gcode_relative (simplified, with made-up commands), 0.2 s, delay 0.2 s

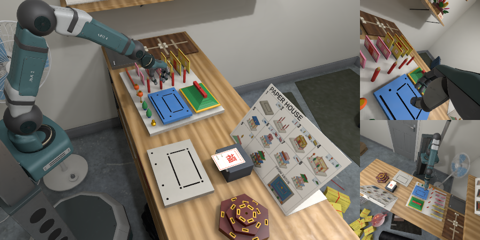R 602 -146 182, 0 0 -100, 96 -29 0, 22, tips 15 29 124, 24 65 125, 6 65 125. Base. Camera -147 -784 928, 57 40 -72, 58 -82 1

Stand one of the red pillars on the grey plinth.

G91 G1 X0.1 Y-0.6 Z-0.1 A0.0 B0.0 C0.0 S21.9
M100 (base) 13.6 0.4 3.7
